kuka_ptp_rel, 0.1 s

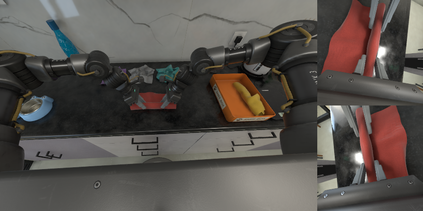R joints 98 26 -113 110 -40 11 88, 460 -46 31, -12 50 -86, 99 0 -14, 26. L joints 88 30 -98 110 -54 9 82, 460 62 31, -12 -50 -86, -99 0 14, 26. Torso joints 689. Base. Head -3 56. Camera 121 -4 523, 56 -3 -83, -5 -100 0

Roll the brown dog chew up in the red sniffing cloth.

R: PTP_REL {A1 -0.54, A2 -0.68, A3 0.22, A4 -2.71, A5 -0.69, A6 4.45, A7 0.25}
R: GRIP(21.9)
L: PTP_REL {A1 -0.25, A2 -0.50, A3 0.10, A4 -2.34, A5 -0.79, A6 3.62, A7 0.02}
L: GRIP(22.6)
